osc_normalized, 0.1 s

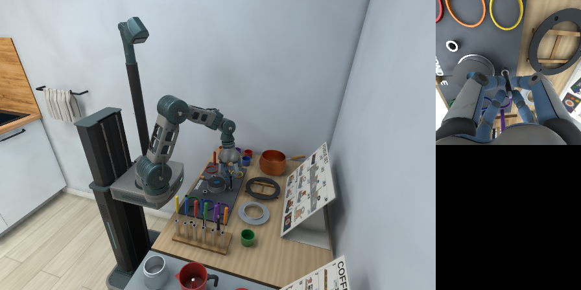R 436 130 954, 15 -13 -98, 73 -66 20, 22, tips 0 -20 157, 20 0 157, 0 20 157, -20 0 157. Base. Camera 655 -794 1671, -26 83 -49, 95 30 0

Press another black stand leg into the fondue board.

[-0.003, -0.001, 0.035, 0.000, 0.000, 0.000, 0.72, 0.000, 0.000, 0.000, 0.000, 0.000, 0.000, 0.000, 0.000, 0.000, 0.000, 0.000, 0.000, 0.000, 0.000, 0.000]
